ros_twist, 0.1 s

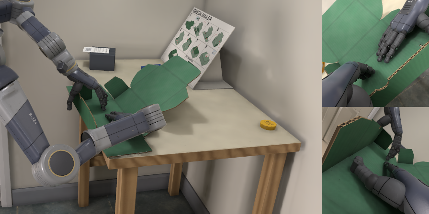R 499 -150 755, 4 32 -95, 9 94 32, 70, tips 94 65 66, 26 145 96, 3 156 99, -19 146 96, -42 122 86. L 453 8 817, -1 1 -100, -95 32 1, 96, tips 16 9 123, 21 -106 124, 4 -105 125, -12 -107 122, -28 -103 103. Base. Camera -85 -1152 1389, 54 74 -40, 83 -56 9

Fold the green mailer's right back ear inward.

right_twist: {linear: {x: -0.007, y: 0.003, z: 0.025}, angular: {x: 0.00, y: 0.00, z: 0.00}}
right_gripper: {position: 0.055}
right_thumb: {thumb_x: 0.000, thumb_y: 0.000, thumb_z: 0.000}
right_index: {index_x: 0.000, index_y: 0.000, index_z: 0.000}
right_middle: {middle_x: 0.000, middle_y: 0.000, middle_z: 0.000}
right_ring: {ring_x: 0.000, ring_y: 0.000, ring_z: 0.000}
right_little: {little_x: 0.000, little_y: 0.000, little_z: 0.000}
left_twist: {linear: {x: 0.000, y: 0.000, z: 0.000}, angular: {x: 0.00, y: 0.00, z: 0.00}}
left_gripper: {position: 0.096}
left_thumb: {thumb_x: 0.000, thumb_y: 0.000, thumb_z: 0.000}
left_index: {index_x: 0.000, index_y: 0.000, index_z: 0.000}
left_middle: {middle_x: 0.000, middle_y: 0.000, middle_z: 0.000}
left_ring: {ring_x: 0.000, ring_y: 0.000, ring_z: 0.000}
left_little: {little_x: 0.000, little_y: 0.000, little_z: 0.000}
cmd_vel: {linear: {x: 0.000, y: 0.000}, angular: {z: 0.00}}
